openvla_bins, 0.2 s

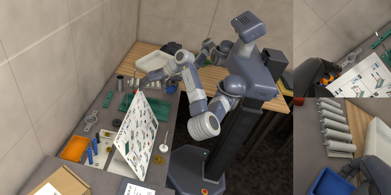R 197 -74 1578, -11 77 63, -78 -46 43, 53, tips 15 12 124, 24 80 125, 6 80 125, -10 40 62, -21 40 56. L 33 -43 1010, -10 77 63, 97 22 -12, 96, tips 15 12 123, 21 -106 124, 4 -106 125, -13 -107 122, -28 -104 102. Base. Camera 1744, 10 -77 -63

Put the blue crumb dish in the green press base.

129 122 122 128 128 128 103 128 128 128 128 128 128 128 128 128 128 128 127 127 128 127 128 128 128 128 128 128 255 128 128 128 128 128 128 128 128 128 128 128 128 128 128 128 128 128 128
